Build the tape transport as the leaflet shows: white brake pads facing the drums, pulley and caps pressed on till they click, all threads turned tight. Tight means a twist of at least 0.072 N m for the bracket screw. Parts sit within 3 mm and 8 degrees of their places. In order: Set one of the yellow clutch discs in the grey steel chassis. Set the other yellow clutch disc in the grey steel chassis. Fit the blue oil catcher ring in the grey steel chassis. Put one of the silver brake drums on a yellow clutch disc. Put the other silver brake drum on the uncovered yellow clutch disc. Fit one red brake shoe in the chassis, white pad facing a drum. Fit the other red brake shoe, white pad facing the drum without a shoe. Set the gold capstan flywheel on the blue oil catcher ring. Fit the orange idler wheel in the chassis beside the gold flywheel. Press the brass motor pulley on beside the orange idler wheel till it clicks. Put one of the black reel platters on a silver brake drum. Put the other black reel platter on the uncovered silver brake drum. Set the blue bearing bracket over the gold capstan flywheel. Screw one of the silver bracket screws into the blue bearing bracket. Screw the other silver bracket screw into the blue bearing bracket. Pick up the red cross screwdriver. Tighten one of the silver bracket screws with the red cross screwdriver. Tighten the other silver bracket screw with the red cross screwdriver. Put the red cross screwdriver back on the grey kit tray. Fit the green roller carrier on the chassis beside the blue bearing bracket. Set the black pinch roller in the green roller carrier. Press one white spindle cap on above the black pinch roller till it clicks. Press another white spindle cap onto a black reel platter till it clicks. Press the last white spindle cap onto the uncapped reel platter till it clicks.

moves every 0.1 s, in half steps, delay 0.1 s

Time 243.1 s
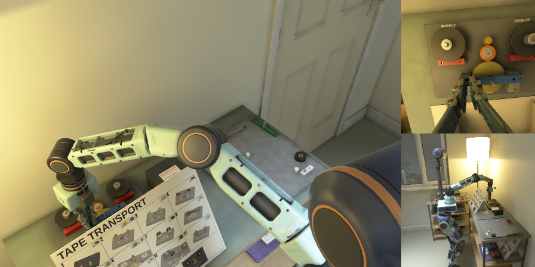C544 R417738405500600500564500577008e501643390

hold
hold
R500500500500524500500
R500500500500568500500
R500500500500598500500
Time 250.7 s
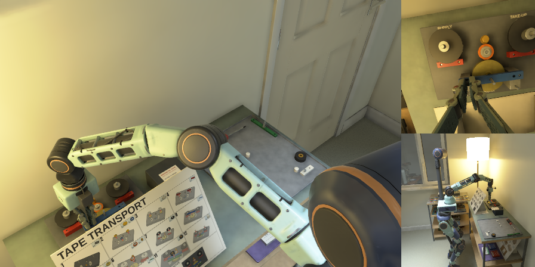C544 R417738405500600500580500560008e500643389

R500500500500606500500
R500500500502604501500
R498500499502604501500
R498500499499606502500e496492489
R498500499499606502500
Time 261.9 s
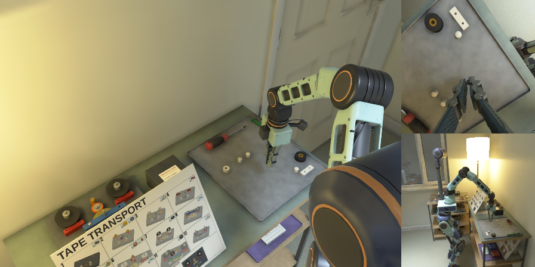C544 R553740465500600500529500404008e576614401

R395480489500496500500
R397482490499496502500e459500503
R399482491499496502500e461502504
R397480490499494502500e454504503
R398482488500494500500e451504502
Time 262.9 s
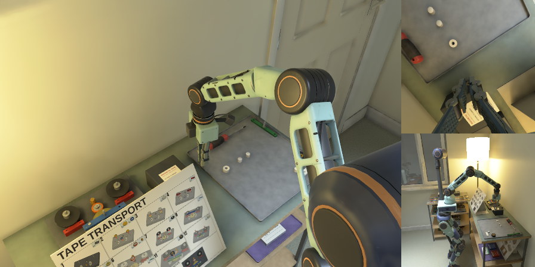C544 R496730458500600500537500407008e548617403

R396498483
R401500470502496501500
R405500458502494501500
R412500446
R418500440499496502500
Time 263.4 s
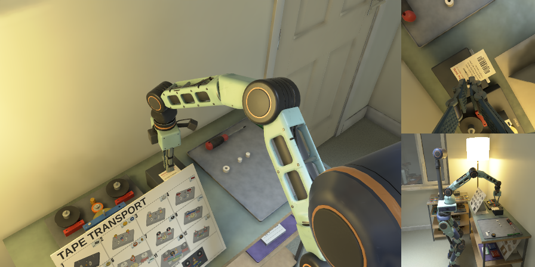C544 R469730449500600500542500409008e533622401

R418500434499494502500
R419502432
R418502429500496500500
R422504431500494500500
R429506439
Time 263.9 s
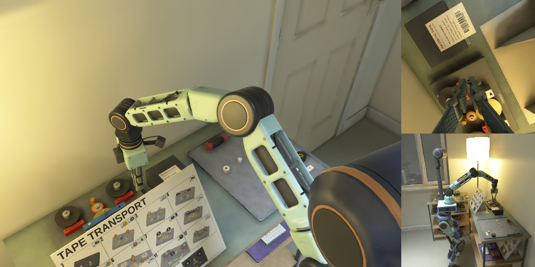C544 R447730430500600500546500411008e519625394

R440508448499496502500
R458512463
R475514478
R488510492
R496504498e499506506
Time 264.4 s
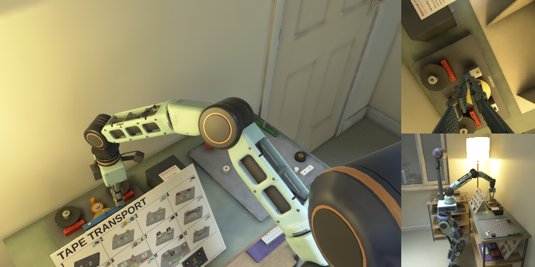C544 R437733421500600500548500412008e512628391

Re502502505
hold
hold
R499506497
R499512497
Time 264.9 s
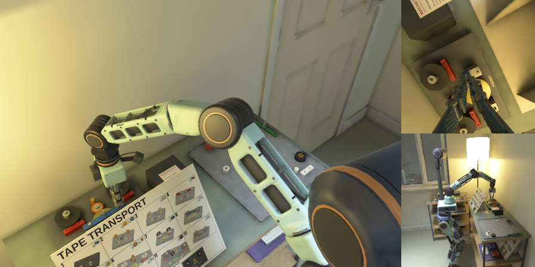C544 R437734421500600500548500412008e512628392

R498514499
R500512500
R500508500
hold
hold
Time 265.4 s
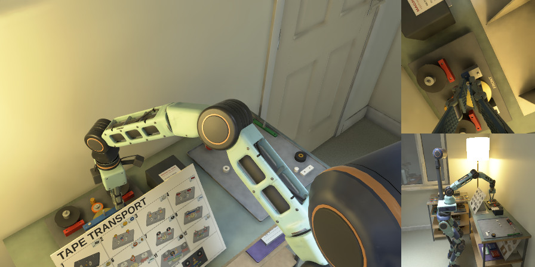C544 R437736420500600500548500412008e512630392

hold
R500504500
R500506500
R500508500
R500508500501508498500
R500504500500544500500
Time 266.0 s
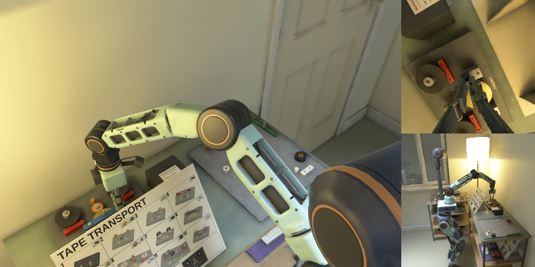C544 R437738420500600500546500411008e511630392

R500504500500582500500
R500504500500602500500
R500502500500604500500
R500502500500604500500
R500502500500604500500
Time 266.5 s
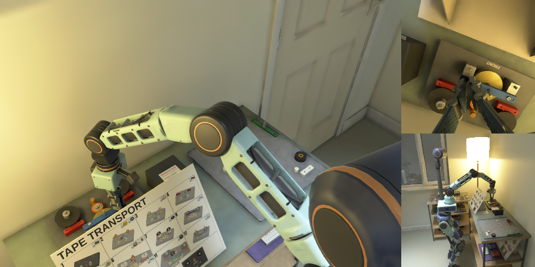C544 R437738421500600500459500409008e507628386

R500502500500604500500
R500502500499604502500e488496483
R501502498499604502500
R499502497500604500500
R499502497500604500500
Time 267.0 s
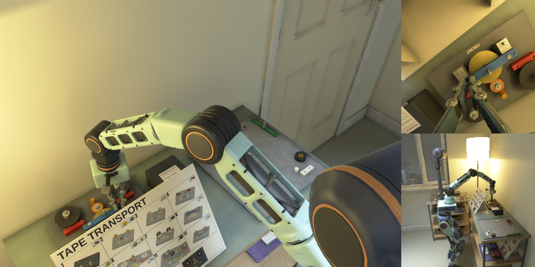C544 R437738421500600500401500484008e503627380

R499502497500606500500
R499502497499604502500
R498502499499604502500
R498502499500602500500
R498502499500604500500
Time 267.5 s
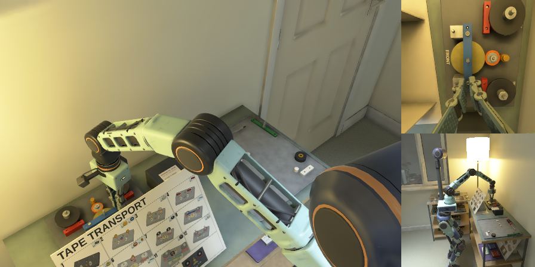C544 R437738421500600500433500574008e499627374

R498502499500604500500
R498502499499602502500
R498502499499602502500
R498502499500598500510
R498502499500560500507
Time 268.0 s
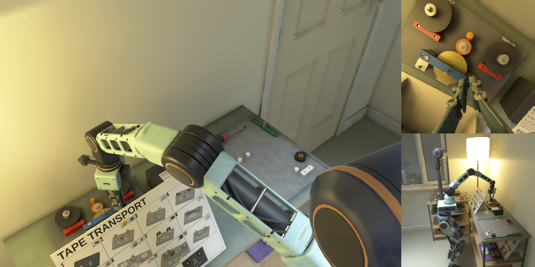C544 R437738421500600500523500597009e495628367

hold
R500502500500502500500
hold
hold
R502502501500454500500
R501502503501408498500e519492526
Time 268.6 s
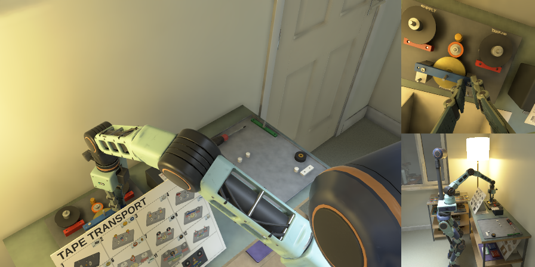C544 R437738420500600500527500596015e495628367

R501502503501392498500
R502502501500392500500
R502502501500392500500
R501500503500390500500
R501500503500392500500
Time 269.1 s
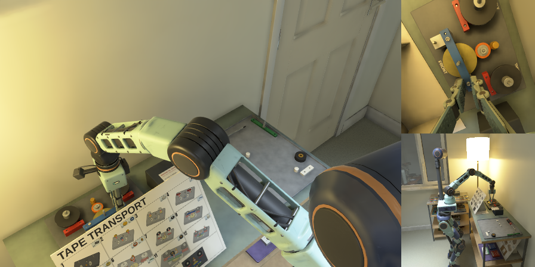C544 R437738420500600500433500574015e500627375

R499500502500390500500
R500500500500390500500
R500500500500394500500
R499500502500392500500
R498500499500390500500
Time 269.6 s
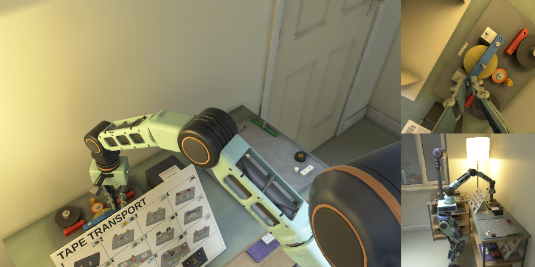C544 R437738420500600500402500481015e504627381

R500500500501392498500
R500500500501392498500
R500500500500394500500
R500502500500394500500
R500502500500392500500
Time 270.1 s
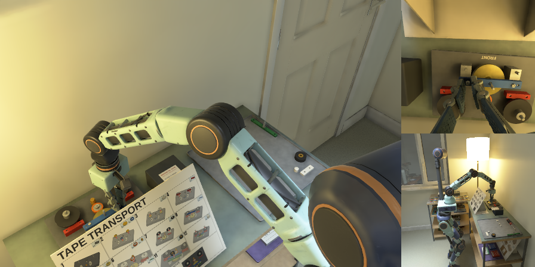C544 R437738421500600500466500406015e508628388

R500500500500392500500e520512529
R502500501500390500500
R500500500501394498500
R499502497501392498500
R498502499500392500500
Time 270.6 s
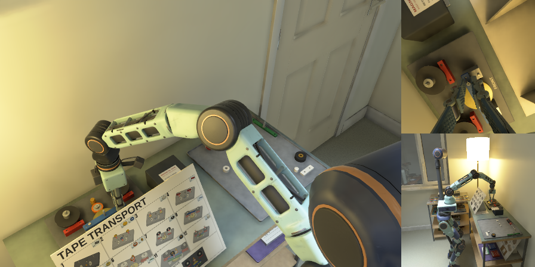C544 R437738420500600500563500422015e512631394

R502500501500392500500
R502500501500392500500
R500502500500392500500
R500500500500392500500
R500500500500394500500
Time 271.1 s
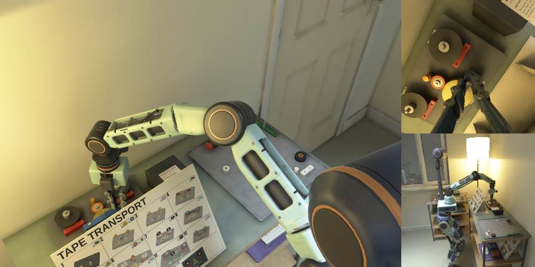C544 R437738420500600500599500514015e516635400

R500500500500400500500e514520522
R500500500500436500500
hold
hold
R500502500500500500500
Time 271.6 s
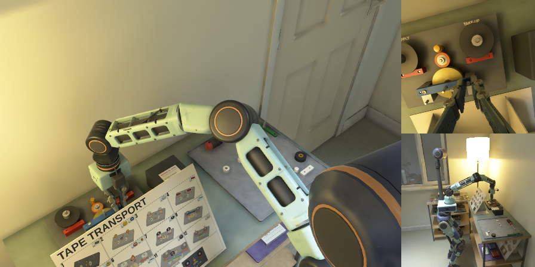C544 R437738420500600500575500566015e518638403

hold
R500500500500500500485
hold
hold
hold
R500500500500508500500
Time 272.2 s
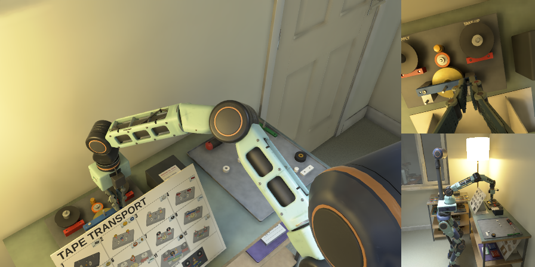C544 R437738421500600500575500566008e518638403

R500500500500546500500
R500500500500586500500
R500500500500604500500
R500500500500610500500
R500500500500608500500
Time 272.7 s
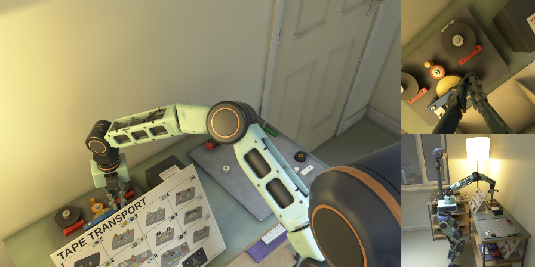C544 R437738421500600500600500508008e515634399

R500500500500608500500
R500500500500608500500
R500500500500610500500e488490483
R500500500500610500500
R500500500500608500500
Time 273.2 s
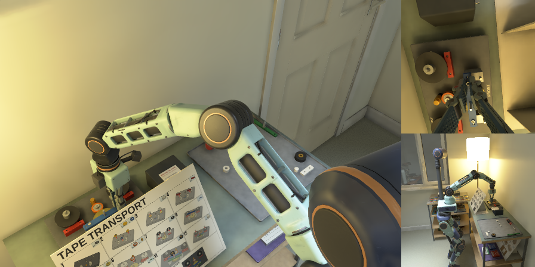C544 R437738420500600500558500419008e512631393

R500500500500608500500
R500500500500608500500
R500500500499608502500
R500500500499608502500
R500500500500608500500
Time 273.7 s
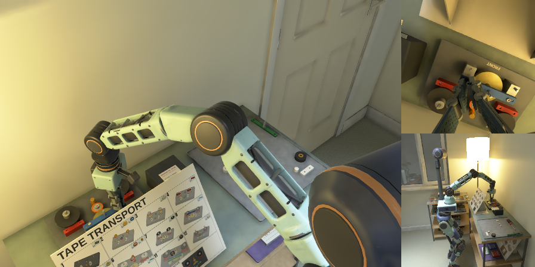C544 R437738421500600500460500408008e508628386

R500500500500608500500
R500500500500608500500
R500500500500608500500
R500500500500608500500
R500500500500608500500
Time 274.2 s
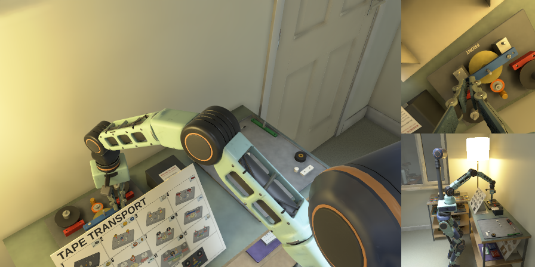C544 R437738421500600500401500486008e503627379

R500500500500608500500
R500500500500608500500
R500500500500610500500
R500500500499606502500e489500482
R500500500500606500500
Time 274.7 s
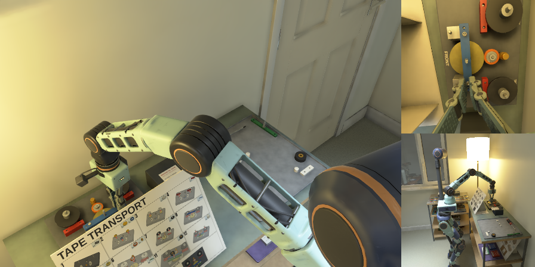C544 R437738421500600500438500578008e498627373

R500500500500608500500
R500500500500610500500
R500500500500602500510
R500500500500564500507
hold
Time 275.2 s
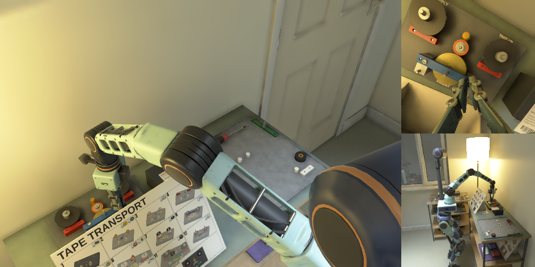C544 R437738421500600499528500596012e495629367

hold
R502500501502492501500
R500500500502454501500
R500500500500414500500
R500502500501396498500
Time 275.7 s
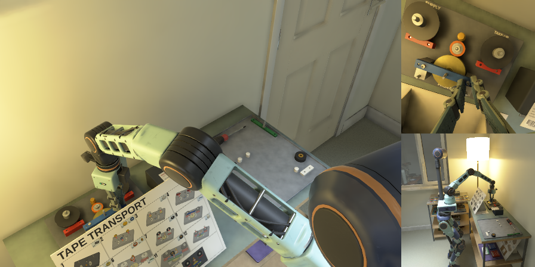C544 R437738421500600500508500600015e496628369

R500502500501392498500
R500502500500392500500
R502500501500392500500
R502500501501392498500
R499500502501392498500e519502531
